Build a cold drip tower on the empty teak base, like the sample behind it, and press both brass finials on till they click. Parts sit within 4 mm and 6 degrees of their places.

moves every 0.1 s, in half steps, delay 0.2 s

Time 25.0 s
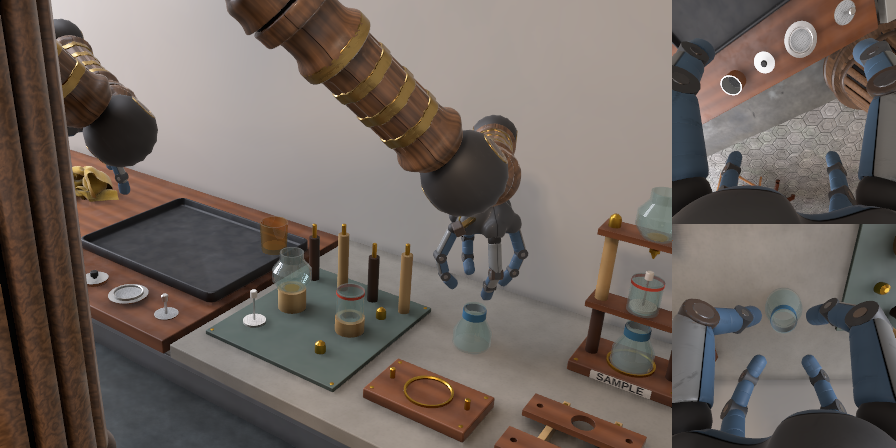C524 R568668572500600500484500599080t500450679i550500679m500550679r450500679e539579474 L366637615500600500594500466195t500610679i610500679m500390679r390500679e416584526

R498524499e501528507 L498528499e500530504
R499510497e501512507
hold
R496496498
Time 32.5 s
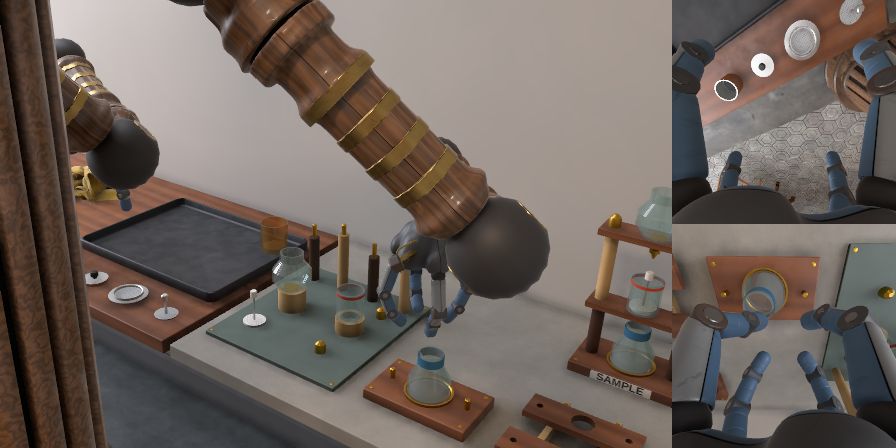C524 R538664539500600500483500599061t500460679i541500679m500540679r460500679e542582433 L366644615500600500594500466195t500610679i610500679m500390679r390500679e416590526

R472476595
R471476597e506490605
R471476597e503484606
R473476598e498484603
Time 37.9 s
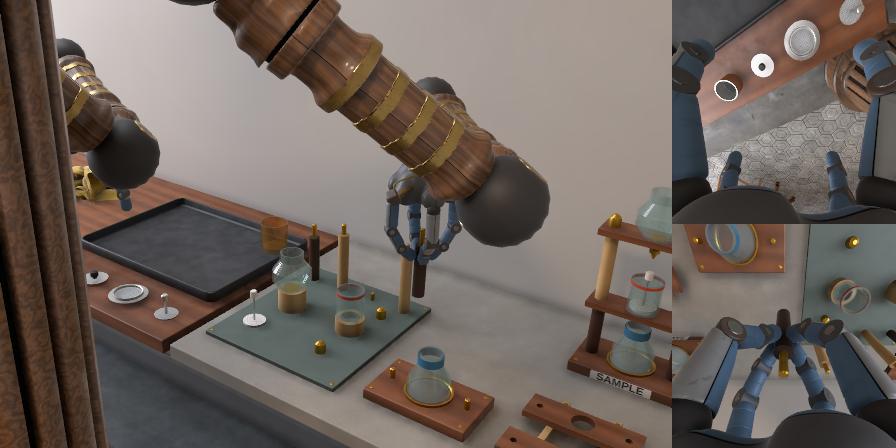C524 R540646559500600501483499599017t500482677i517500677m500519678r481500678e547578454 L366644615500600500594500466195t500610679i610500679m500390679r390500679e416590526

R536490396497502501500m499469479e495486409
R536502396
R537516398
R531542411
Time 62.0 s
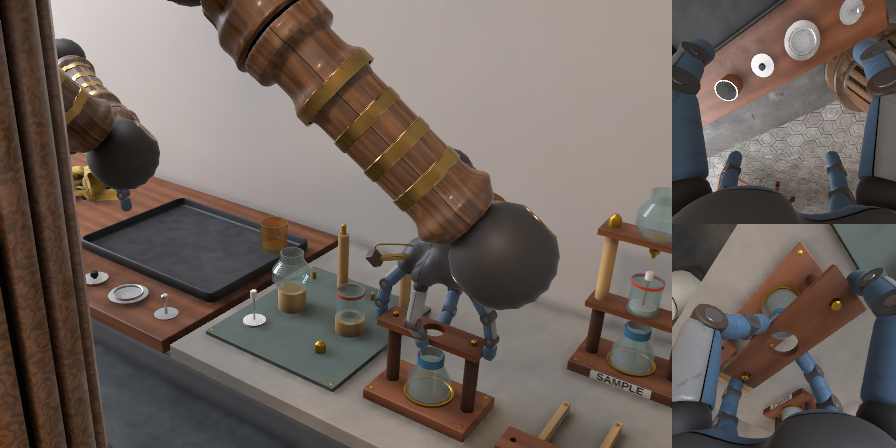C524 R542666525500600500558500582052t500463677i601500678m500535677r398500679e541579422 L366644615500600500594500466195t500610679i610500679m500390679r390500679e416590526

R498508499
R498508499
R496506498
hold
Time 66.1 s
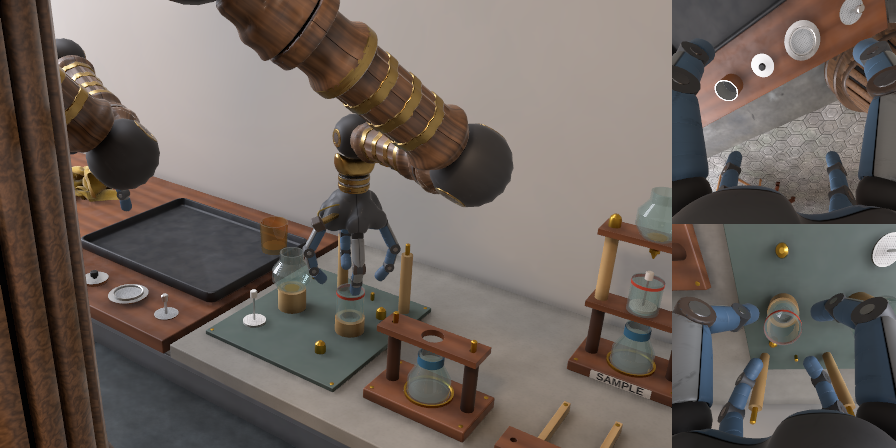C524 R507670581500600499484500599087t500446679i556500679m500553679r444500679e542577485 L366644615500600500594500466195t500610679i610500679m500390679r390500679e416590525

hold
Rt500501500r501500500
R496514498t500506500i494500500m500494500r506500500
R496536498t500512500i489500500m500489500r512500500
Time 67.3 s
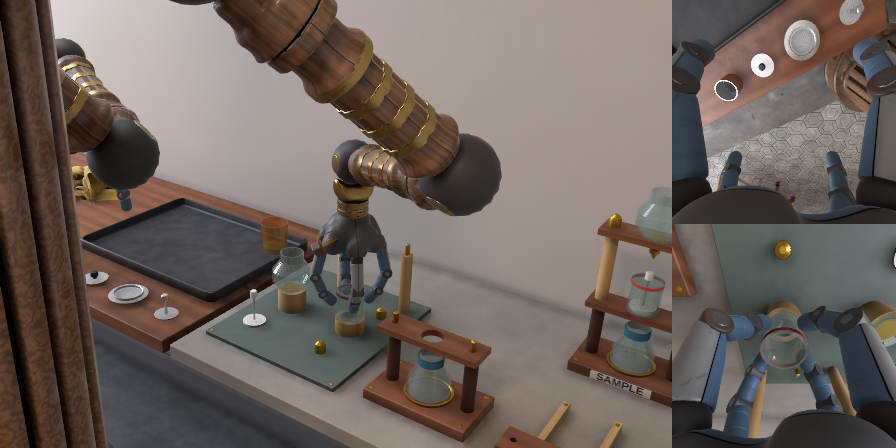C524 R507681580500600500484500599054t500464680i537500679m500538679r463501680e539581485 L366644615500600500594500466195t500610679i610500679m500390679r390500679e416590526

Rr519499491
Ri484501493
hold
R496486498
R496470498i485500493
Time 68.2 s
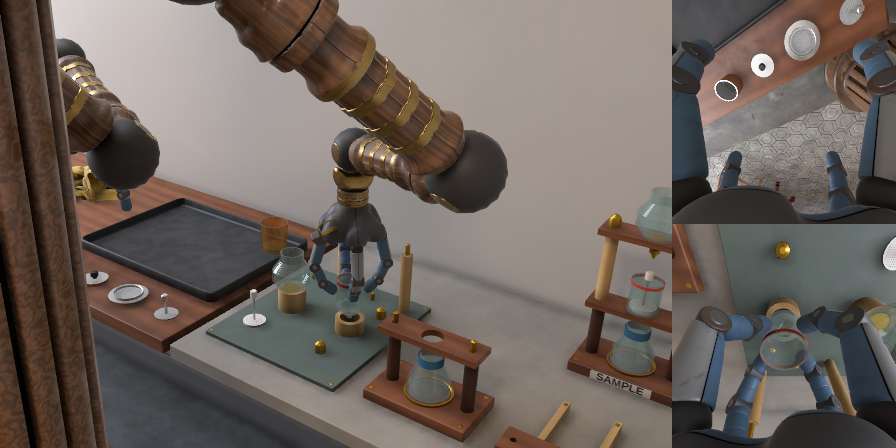C524 R508671580500600500484500599050t500466678i535500677m500536677r465500678e542578484 L366644616500600500594500466195t500610679i610500679m500390679r390500679e416590526

R532420447
R541434433
R547448425
R549458419e531472422
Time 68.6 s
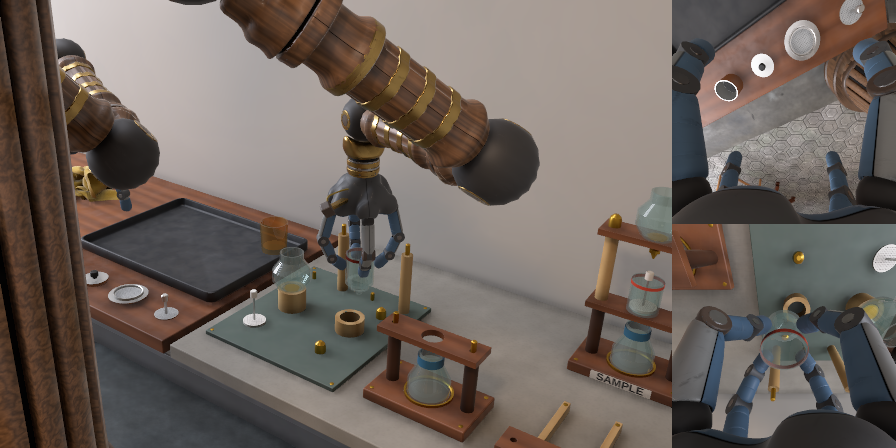C524 R514654570500600501484499599050t500466678i535500677m500536677r465500678e550572472 L366644615500600500594500466195t500610679i610500679m500390679r390500679e416590526

R551464416e528468418
R552468414
R550472413
R552474414
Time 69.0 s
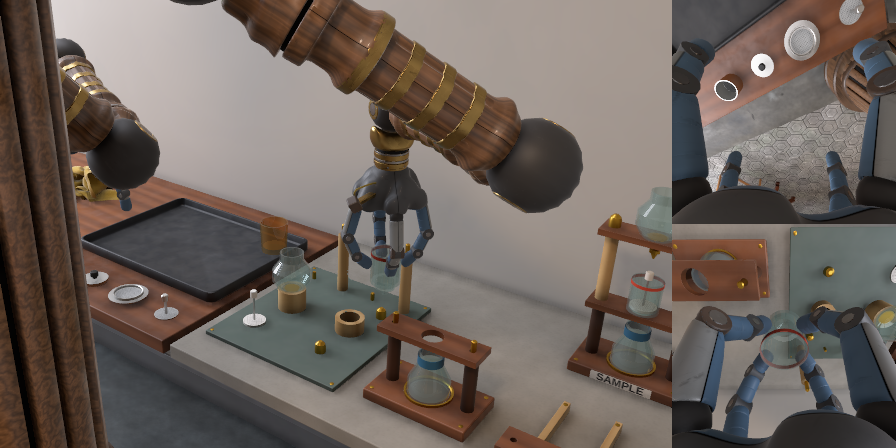C524 R525646552500600501484499599050t500466678i535500677m500536677r465500678e556565452 L366644615500600500594500466195t500610679i610500679m500390679r390500679e416590526

R552480414
R552488414
R543506428
R530526446i485500494r519498491
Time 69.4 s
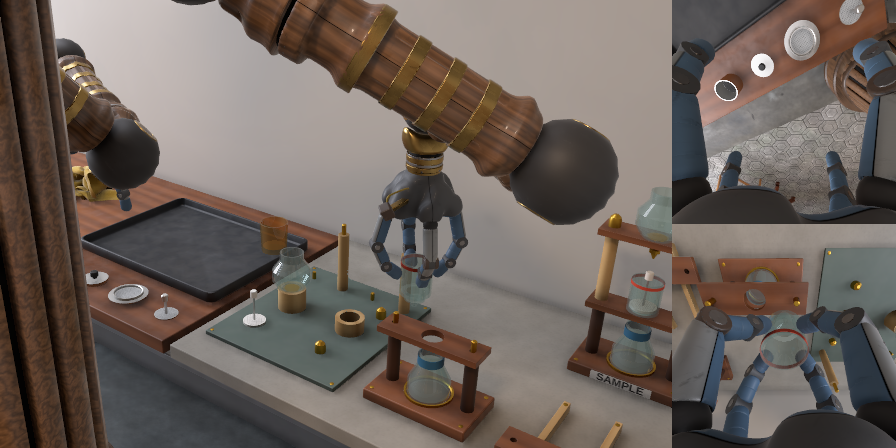C524 R537642533500600501484499599050t500466678i535500677m500536677r465500678e556560430 L366644615500600500594500466195t500610679i610500679m500390679r390500679e416590526

R517536468e494500480
R505534489
R498520499
R496506498
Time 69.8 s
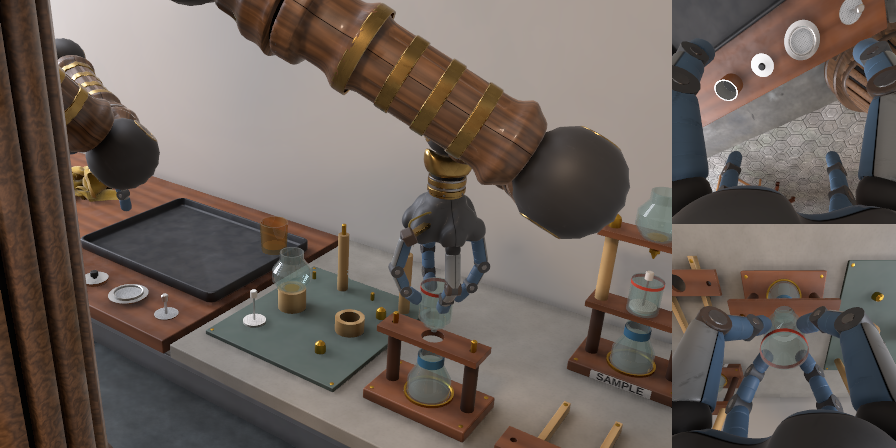C524 R542649525500600500484500599050t500466678i535499677m500536677r465500678e555559423 L366644615500600500594500466195t500610679i610500679m500390679r390500679e416590526

hold
hold
Rt500511495i486500494m498484493
R497500501t500508497i490500496m498488495r514498494
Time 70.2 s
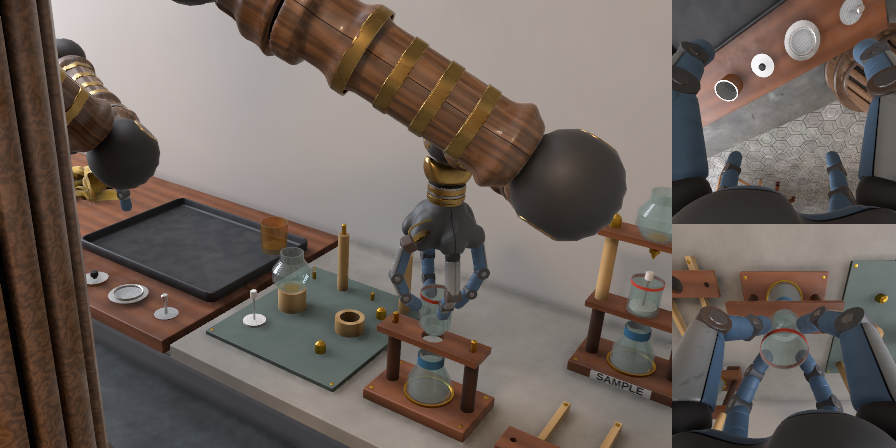C524 R542651525500600500484500599050t500466678i535499677m500536677r465500678e554560423 L366644615500600500594500466195t500610679i610500679m500390679r390500679e416590526

R496506500t500506497i493500497m498491496r511498495
R496508500t500505498i495500498m499493497r509498496
R496508498t500505498i497500499m499494498r508499496
R496508498t500504498i497500499m499496498r507499497
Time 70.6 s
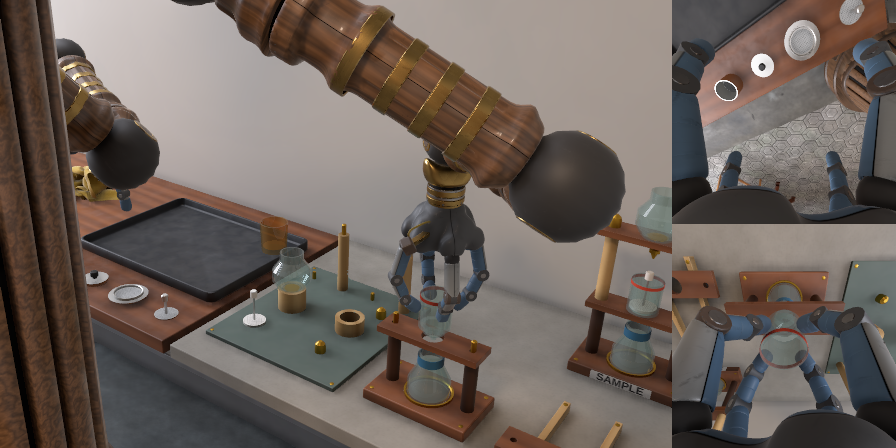C524 R542652525500600500484500599051t500465678i535499677m500536677r464499678e554561423 L366644615500600500594500466195t500610679i610500679m500390679r390500679e416590526

R498508499i498500499
R498508499m500497499r506499498
R498510499t500504499
R496510498i498499500r506500498
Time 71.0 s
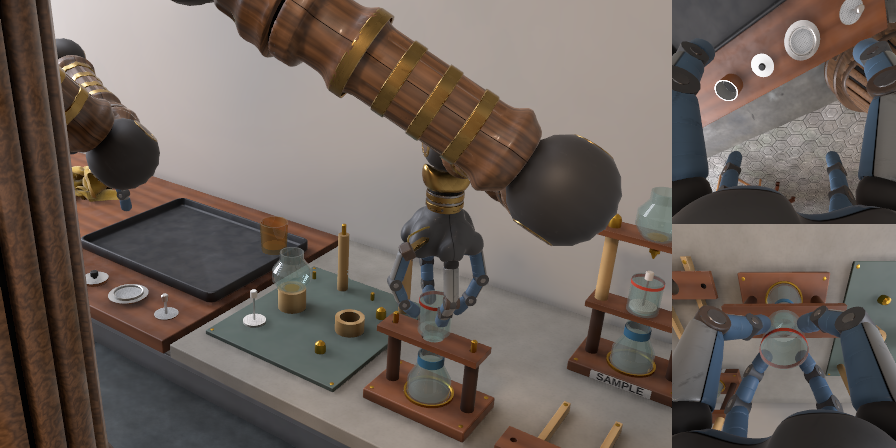C524 R542654525500600500484500599052t500464678i536499677m500536677r464499678e554562424 L366644615500600500594500466195t500610679i610500679m500390679r390500679e416590526

R496508498
R496506498
hold
R498500499500498500500i498500499m499497499r505499498
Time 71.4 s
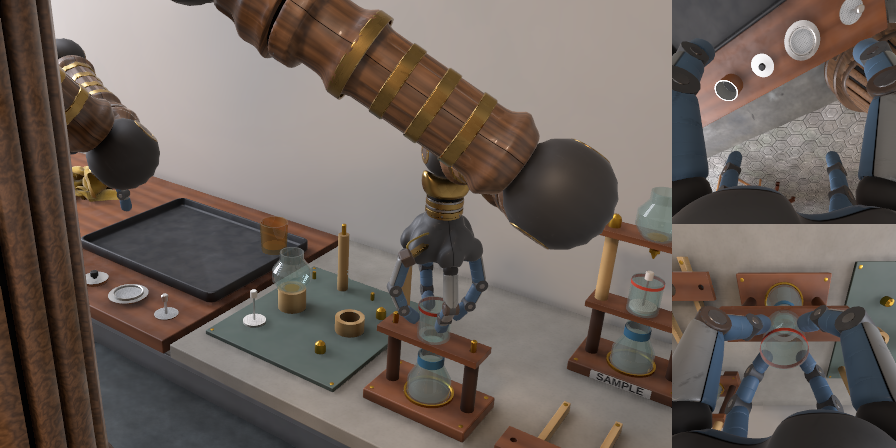C524 R542657525500600500484500599052t500465678i536499678m500537678r464500678e553563424 L366644615500600500594500466195t500610679i610500679m500390679r390500679e416590526

R498498499500500500500
hold
hold
hold
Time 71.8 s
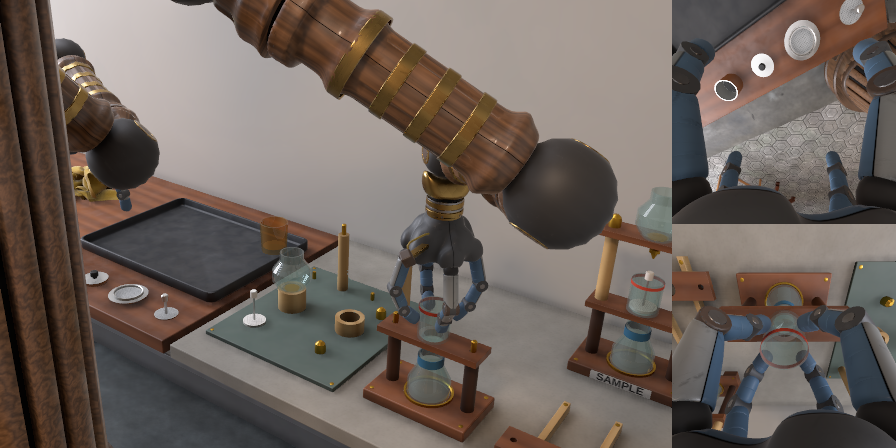C524 R542657525500600500484500599052t500465678i536499678m500537678r464500678e553563424 L366644615500600500594500466195t500610679i610500679m500390679r390500679e416590526

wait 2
Rt500502499i499500499m499498499r503499499
R496498498500498500500t500501500i499500500m500499500r501500500
Rt500499500i501500500m500501500r499500500
Rt500498500i502500500m500502500r498500500
Rt500497500i503500500m500503500r498500500
Rt500497500i503500500m500503500r497500500
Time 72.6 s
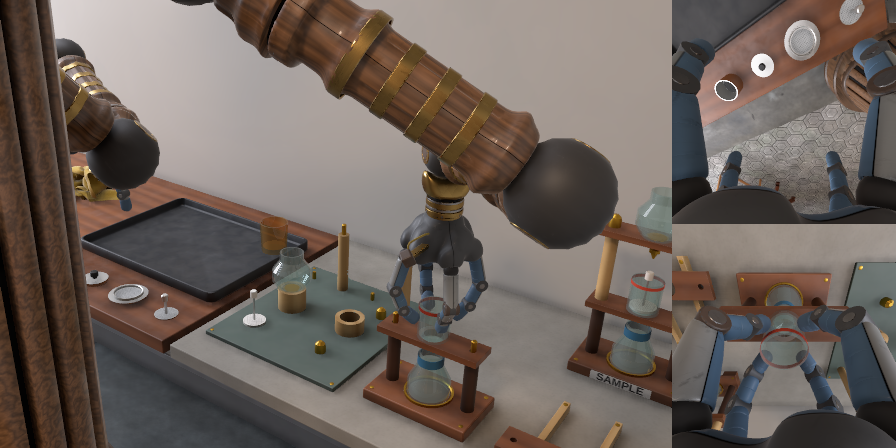C524 R542657525500600500483500599056t500463678i538499678m500539678r462500678e553562424 L366644615500600500594500466195t500610679i610500679m500390679r390500679e416590526

Rt500494500i505500500m500505500r495500500
R498498499i505501501m500504501r495500501
Rt500496501m500504501r496500501
Rt500498501r497500501
Rr498500500
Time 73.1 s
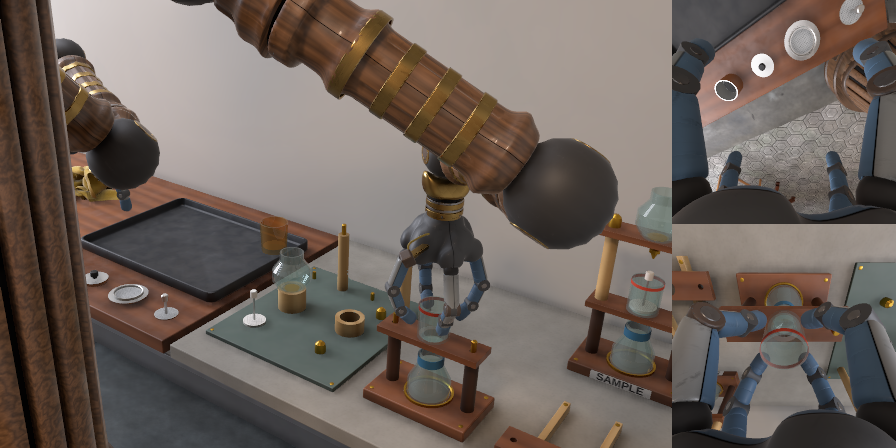C524 R542657525500600500483500599067t500456679i544500679m500543678r457500679e553562424 L366644615500600500594500466195t500610679i610500679m500390679r390500679e416590526

Rt500499500i501500500
R498492499
R498476499
R496456498
R496438498500502500500
R493424501500504500500
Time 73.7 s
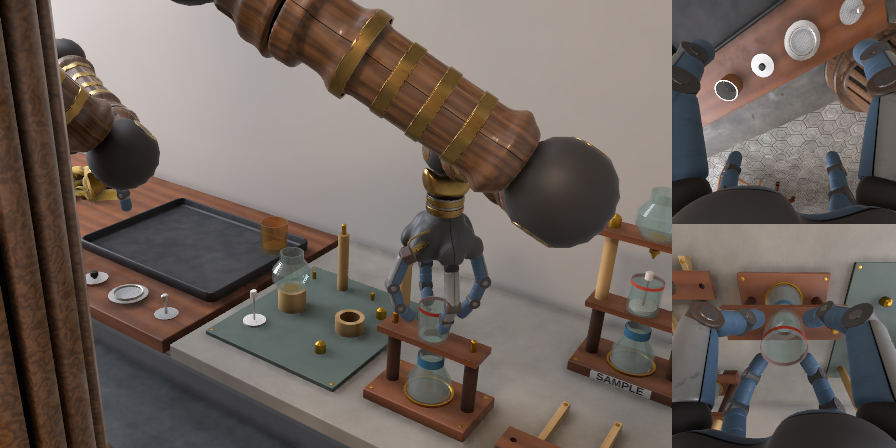C524 R542653525500600500483500599069t500455679i545500679m500544679r455500679e554561423 L366644615500600500594500466195t500610679i610500679m500390679r390500679e416590526

R482412509500504500500
R466414521500504500500
R444436538498504499500
R427466552498506499500e514510578
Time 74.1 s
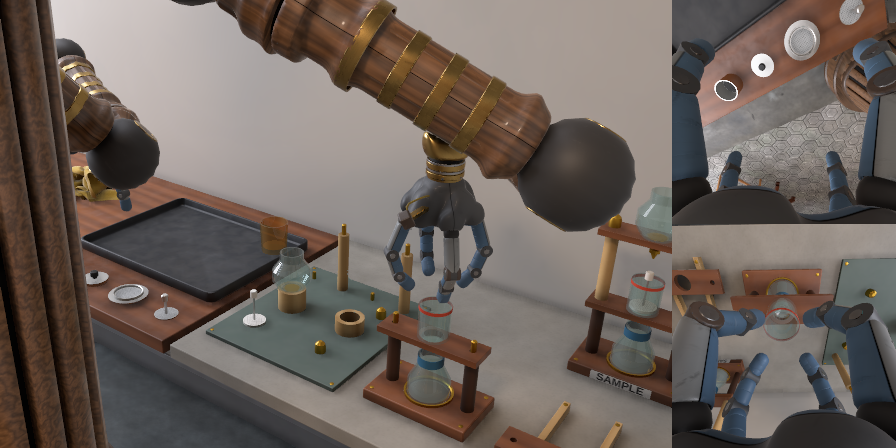C524 R540636527500600501486499599069t500455679i545500679m500544679r455500679e557555425 L366644615500600500594500466195t500610679i610500679m500390679r390500679e416590526

R417500558500506500500
R418524556500506500500
R419536554500506500500
R420540553502506501500
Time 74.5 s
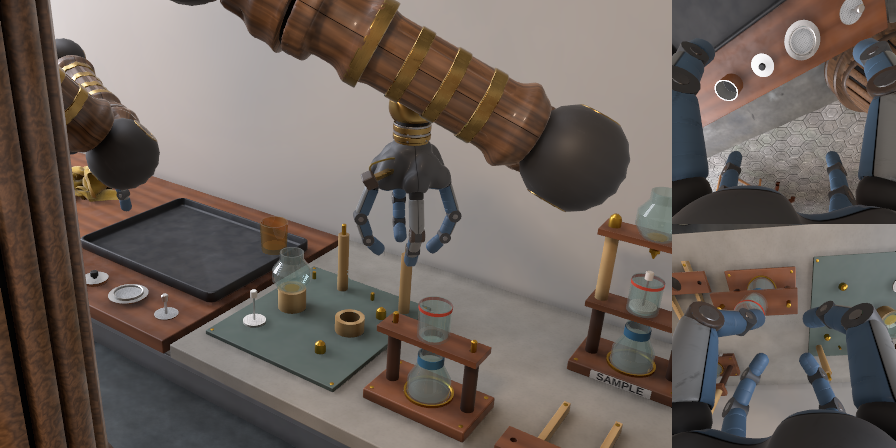C524 R524631538500600500490500600069t500455679i545500679m500544679r455500679e558561442 L366644616500600500594500466195t500610679i610500679m500390679r390500679e416590526

R420540553502506501500
R421540553500506500500
R421540553500506500500e467538579
R420540553503506499500e464536576
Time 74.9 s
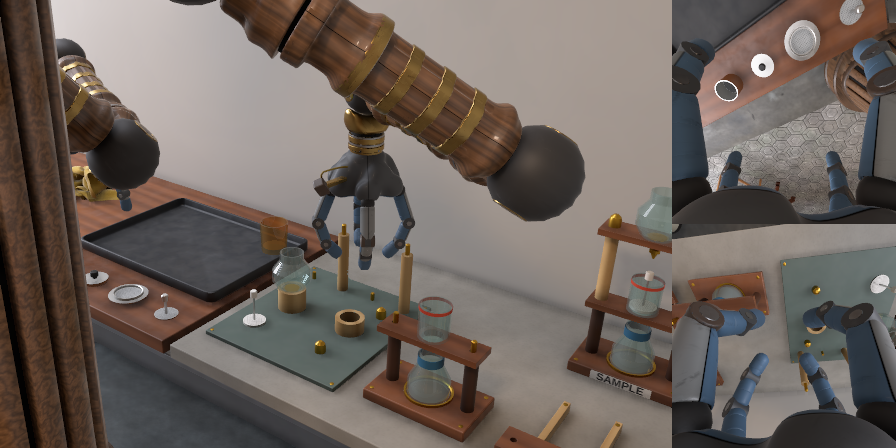C524 R507641550500600499495501600069t500455679i545500679m500544679r455500679e552571460 L366644615500600500594500466195t500610679i610500679m500390679r390500679e416590526

R420540553503506499500e458538573
R421540553502506501500e453538571
R421540553502506501500e449534569
R421542553503506499500e448530568
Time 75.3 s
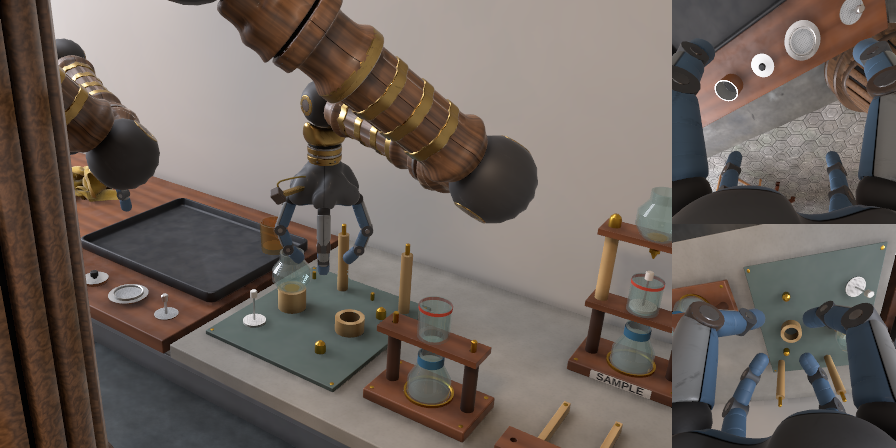C524 R490650563500600499500501600069t500455679i545500679m500544679r455500679e543580477 L366644615500600500594500466195t500610679i610500679m500390679r390500679e416590526

R422542552503506499500e446528567
R422542552502506501500e443526564
R425546551502506501500e440522560
R434548546503506499500e444518553
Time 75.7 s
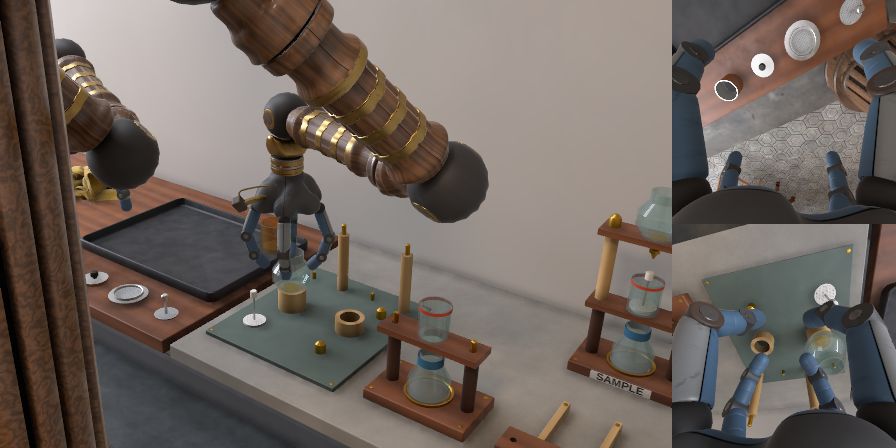C524 R475659573500600499504501600069t500455679i545500679m500544679r455500679e534585488 L366644615500600500594500466195t500610679i610500679m500390679r390500679e416590526

R445546536e452516541
R461542526504502500500e463514527
R482536514504502502500e480510510
R496524505
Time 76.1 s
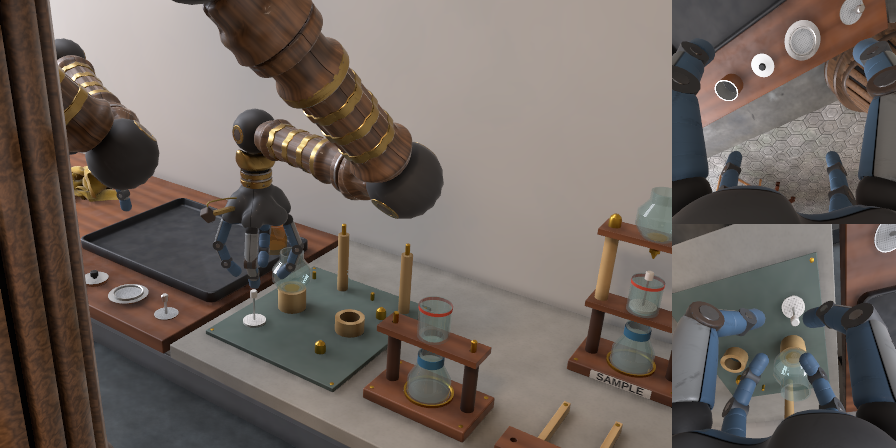C524 R461670584501600498508502600069t500455679i545500679m500544679r455500679e521589501 L366644616500600500594500466195t500610679i610500679m500390679r390500679e416590525

hold
hold
hold
hold
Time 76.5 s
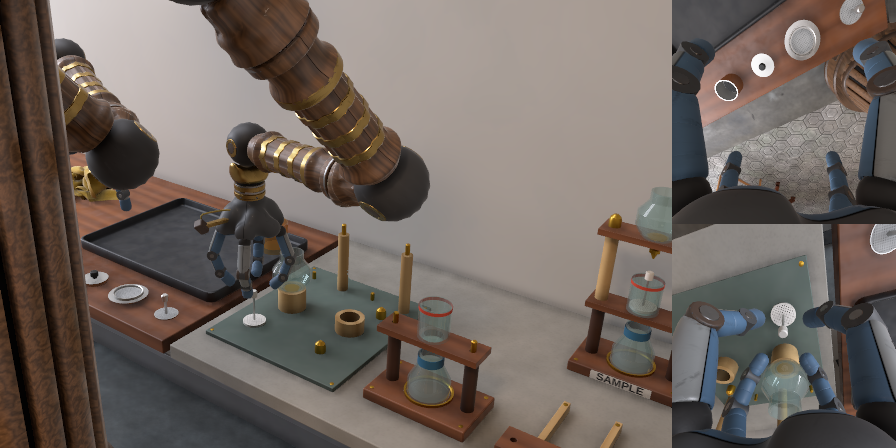C524 R458675586500600499509501600069t500455679i545500679m500544679r455500679e518591502 L366644615500600500594500466195t500610679i610500679m500390679r390500679e416590526

R499514497t500505500i495500500m500496500r505500500
R501528498t500511500i490500500m500490500r510500500
R501528498501500498500t500512500i488500500m500488500r512500500
R501522498t500513500i488500500m500488500r512500500
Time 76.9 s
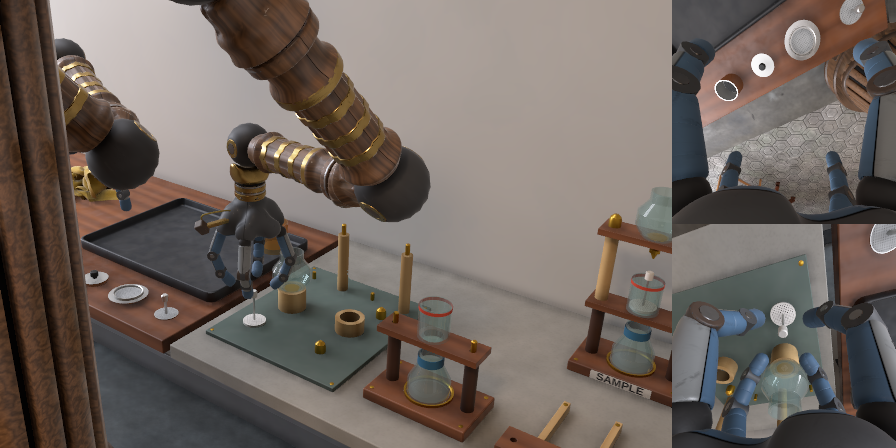C524 R458678586500600500509500600066t500458679i543500679m500543679r457500679e518592501 L366644615500600500594500466195t500610679i610500679m500390679r390500679e416590526

R498512499t500513500i488500500m500488500r512500500
R498502499t500513500i488500500m500488500r512500500
Rt500513500i488500500m500488500r513500500
Rt500512500i487500500m500487500r513500500
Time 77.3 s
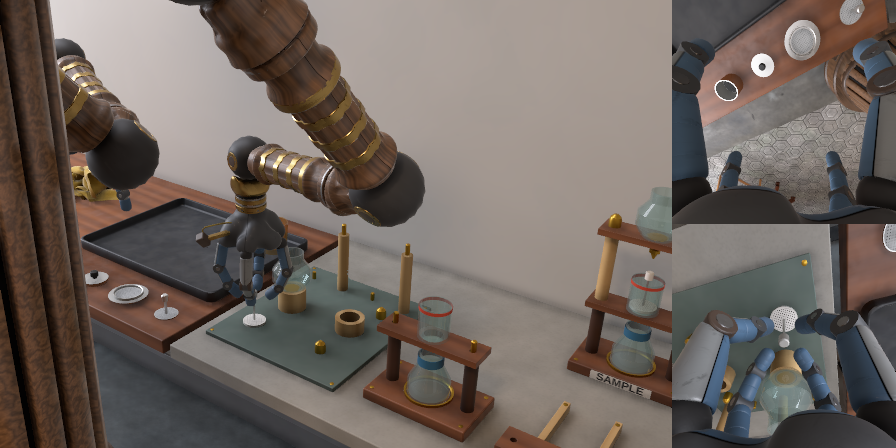C524 R459682586500600500509500600039t500472679i531500679m500531679r469500679e517592501 L366644616500600500594500466195t500610679i610500679m500390679r390500679e416590526

Rt500506499i488500499m500488499r512500499
Rt500505499i493500499m500494499r507500499
Ri497500498m500496498r504500498
Rt500508496i492500494m500491494r509500494
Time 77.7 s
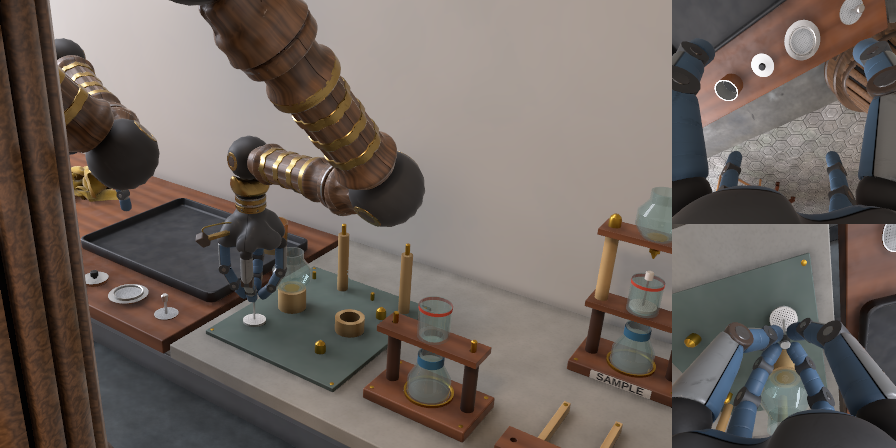C524 R459682586500600500509500600011t500485679i516500680m500516680r485500680e517592501 L366644615500600500594500466195t500610679i610500679m500390679r390500679e416590526

Rt500512493i485500490m500484490r515500490
Rt500513492i483500490m500482489r517500490
Ri484500491
Rr515500491
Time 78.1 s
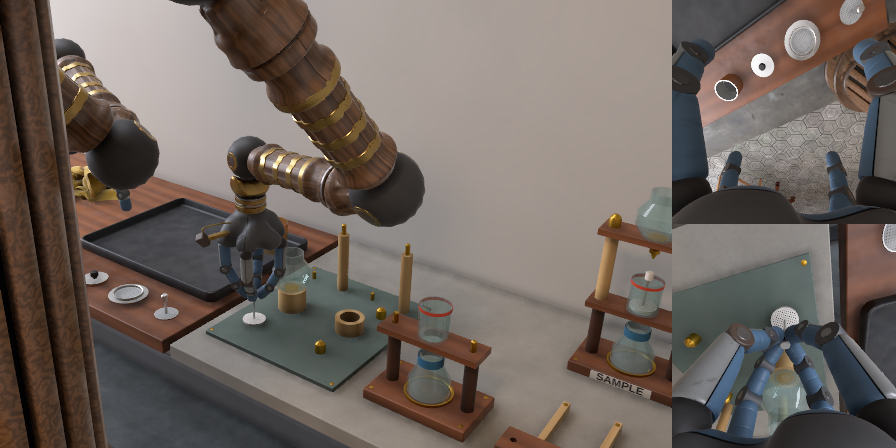C524 R459682586500600500509500600008t500487679i514500678m500515678r486500678e517592501 L366644616500600500594500466195t500610679i610500679m500390679r390500679e416590526

R499496497
R502482496
R505466494
R521454483e530486488
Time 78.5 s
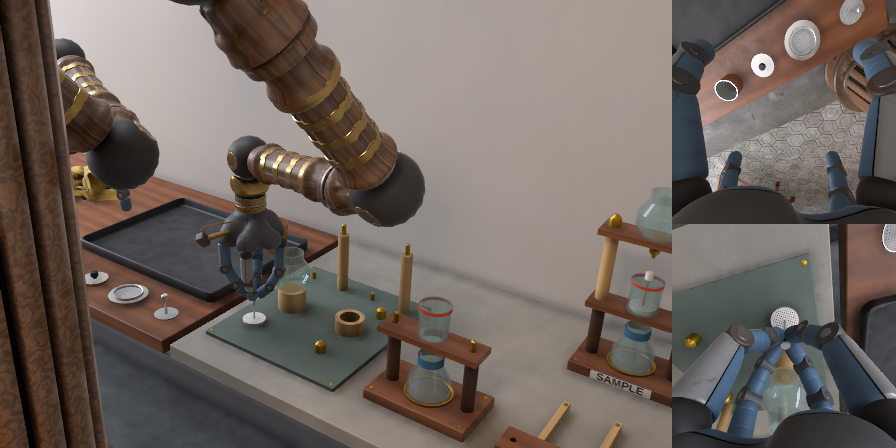C524 R459680586500600500509500600008t500488678i514500678m500515678r486500678e517592501 L366644616500600500594500466195t500610679i610500679m500390679r390500679e416590526

R541446469500498500500e544482472
R559444455500496500500e555480455
R570444447498494499500e560476444
R578446444498494499500e561474441
